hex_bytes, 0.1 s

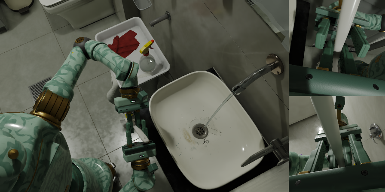R -103 922 311, -7 -58 81, 93 27 27, 45. L -110 955 307, 7 60 -80, -92 -27 -28, 14. Camera 1206, -7 91 41, 100 8 0

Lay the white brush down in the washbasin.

8028037E180080080096E7FD802805800800800FF9
